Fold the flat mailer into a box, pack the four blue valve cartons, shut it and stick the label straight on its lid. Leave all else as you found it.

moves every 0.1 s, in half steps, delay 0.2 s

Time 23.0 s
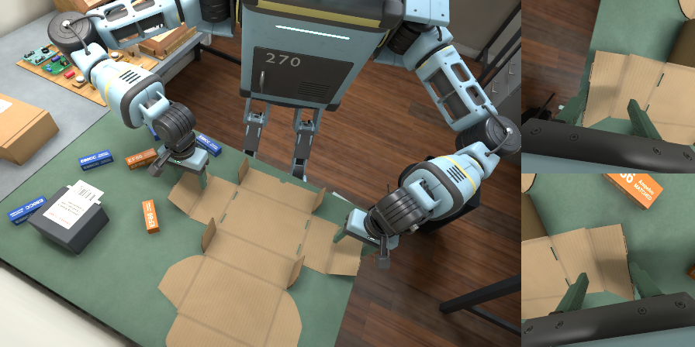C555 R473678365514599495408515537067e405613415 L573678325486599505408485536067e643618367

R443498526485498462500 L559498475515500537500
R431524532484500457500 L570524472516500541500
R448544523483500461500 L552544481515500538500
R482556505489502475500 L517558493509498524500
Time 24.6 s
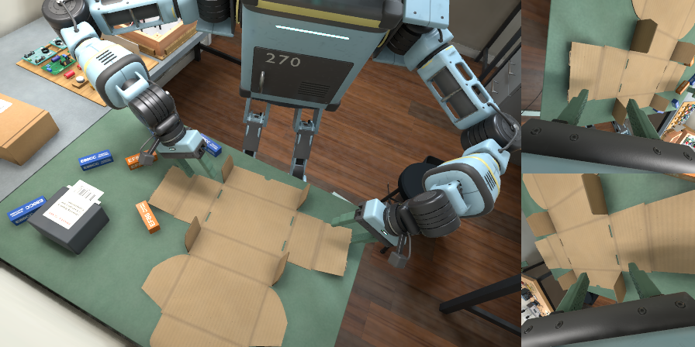C555 R482662361546587481420550532060e401609422 L563662329454587518419450532060e646619368

R578486466499500502492 L422484532501500498492
R583502466 L417500534
R572508471 L427508531
R514482494504500508500 L486484506496500492500
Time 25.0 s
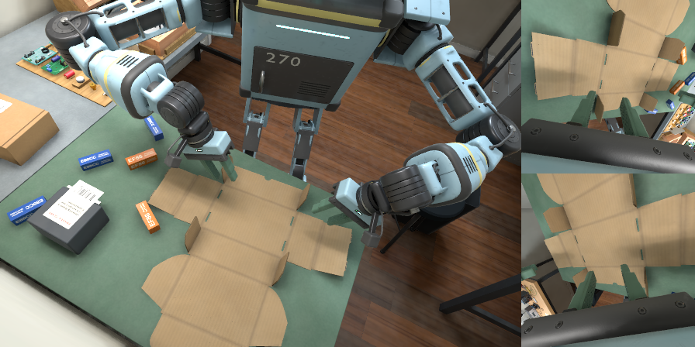C555 R499657355544588483418547533040e412612404 L547657335457589517418453532040e636617363

R451454514508498515500 L549456484492500487500
R430460501519496519500 L571458500480498483500
R440486472532496519500 L565484532469496479500
R455508443538494519500 L548508551462494481500
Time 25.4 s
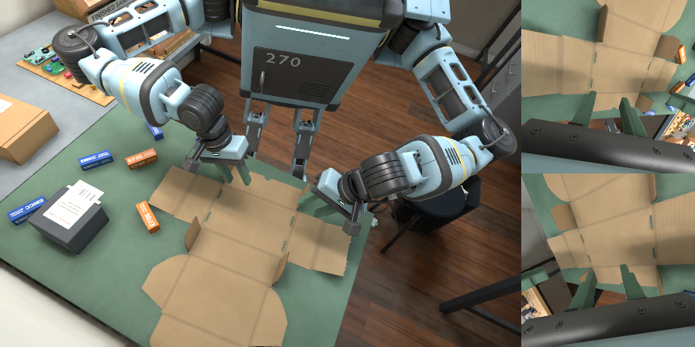C555 R498652354537592487414539534040e413608401 L548652336463592513415461534040e638613363

R468518431541494517500e563488430 L537520562461494483500
R475522435539494515500 L528524564463494486500
R479522443536494514500 L523522558464494486500e510498503
R479526447532494512500 L520524555468496488500
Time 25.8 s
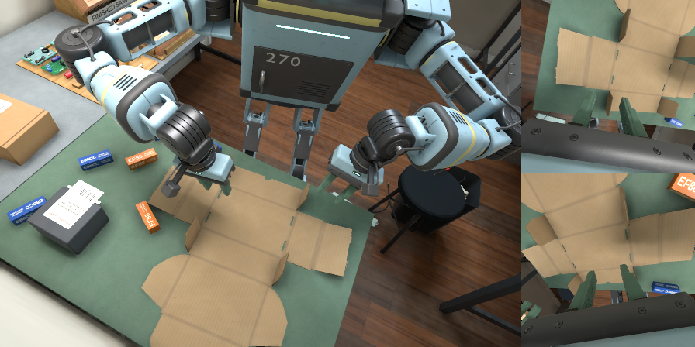C555 R489654341524596515409517538040e425606388 L557654348476596485409483538040e646611367

R483544455524496510500 L517542543473498491500
R489574469515498507500 L513572532485498495500
R495572484507500504500 L506568519
R498536493 L502532507498500499500
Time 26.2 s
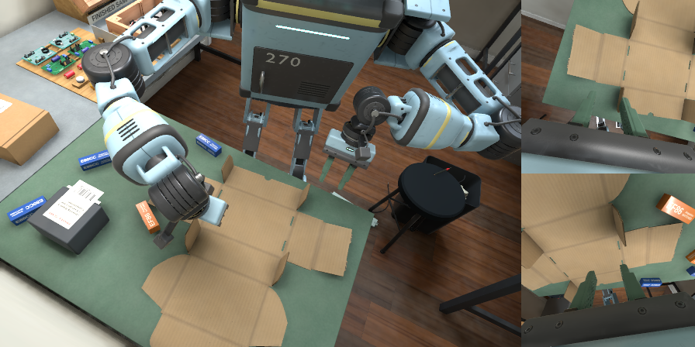C555 R485662331516592536407502537040e440609378 L561662359484592463407499537040e646616368

R499506497
hold
hold
hold
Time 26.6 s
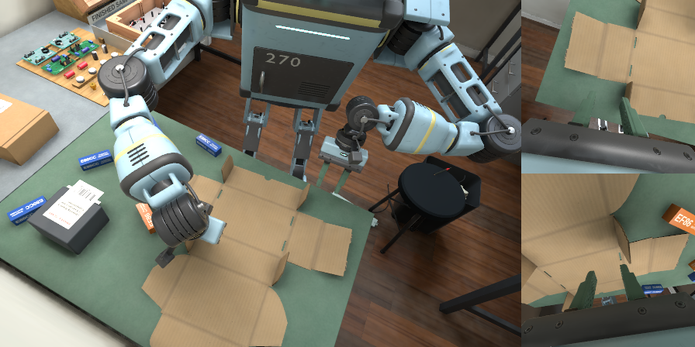C555 R485669330515591538407500537040e442611378 L562669360485591462407500537040e646619369

hold
hold
L501500498
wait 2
R496500505498500499526 L502500494503500499532
R476498528491498501500 L507500465510498495500
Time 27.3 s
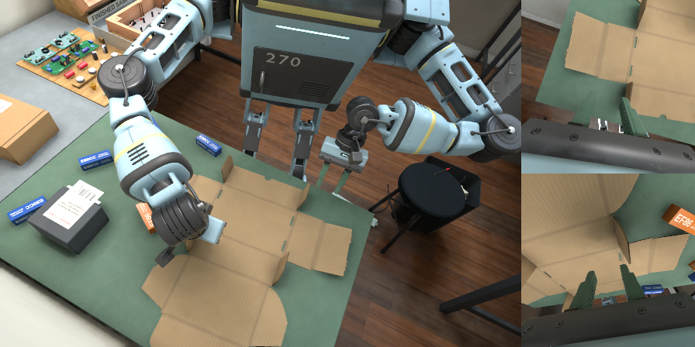C555 R485669330515591538407500537040e442611378 L562669360485591462407500537040e646619369

R455496555484498503500 L514498431520498492500
R439500573479500506500 L520506414525498489500e502470492
R432510581477500505500 L525524405529498488500
R430522587475500505500 L530542402532498487500
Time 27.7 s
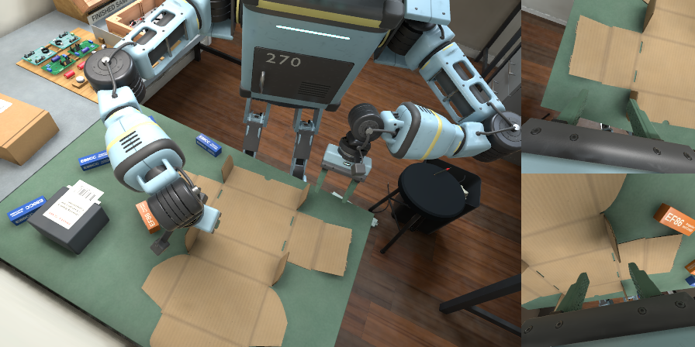C555 R478668337513594530407502536066e426610388 L564669350489595471407500536072e647615368

R432532585475498505500 L531556405531498489500
R432542585475498507500 L528568421526498490500
R436550582475498507500 L519578449517498493500
R448558569480498504500 L510566476508500496500
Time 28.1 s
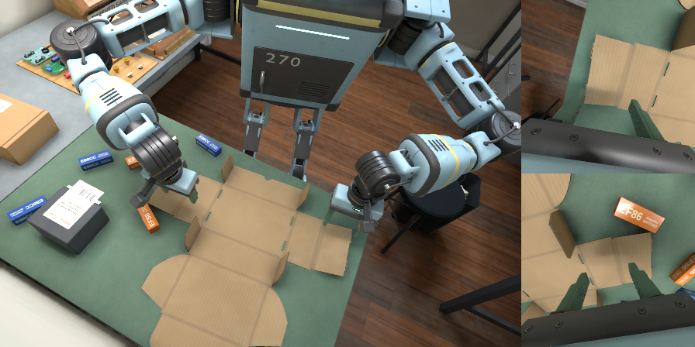C555 R463674355509599511407504535066e407610411 L571679329498600494406500534072e640616364

R471570543489500503500e481506551 L505536491
R492568518495500503500e499512510 L501510498
R506544500 L498502499
R514524494500500500500 L497502501
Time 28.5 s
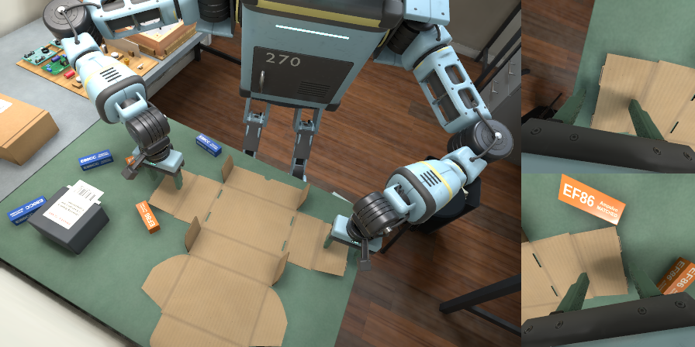C555 R454688368506600498406506534066e401611424 L573690325500600500406500534072e637620364

R522506490 L495498503
R524500491 L492498504
R524500491 L492500504
R520494492 L493500502e495494496
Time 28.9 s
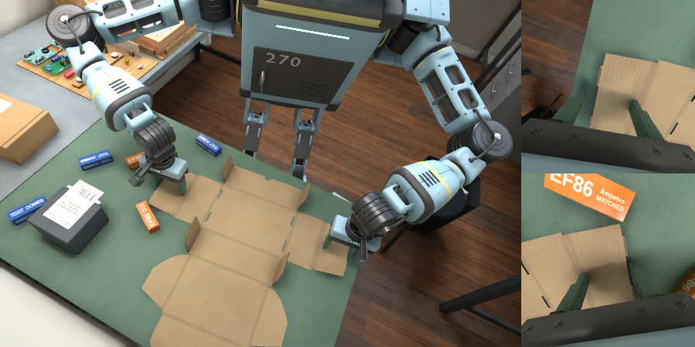C555 R457692367506600498406506534066e403613420 L572690325500600500406500534072e636620364

R514480494
R514466494497498495500
R519460494497498491500
R524456491497500489500
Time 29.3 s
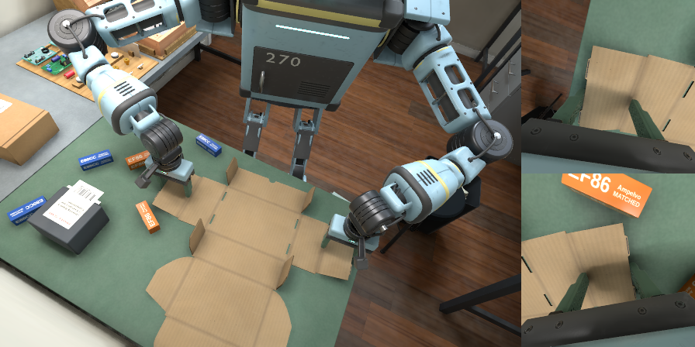C555 R460689365505600498406506534068e404613419 L571689325501600500406501534073e636619363

R531454489496500486500
R536458486494500486500
R538464485493500483500
R516470495491500476500
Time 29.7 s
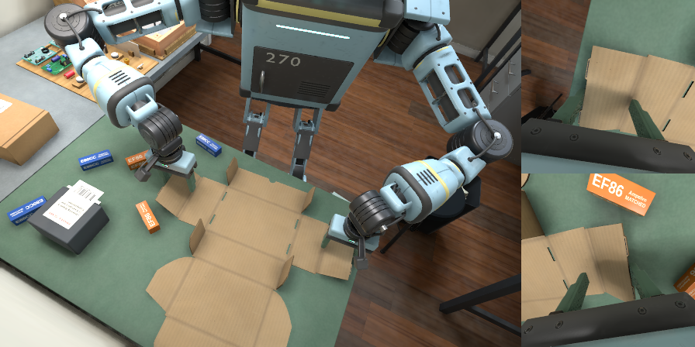C555 R465680364513599496407514534067e403611419 L571689325501600500406501534073e635619363

R466482514490500467500
R435500525488500467500 L502498501503500509494
R445516520488500473500 L509492499511500525500
R468526513492498480500 L519488494515498538500
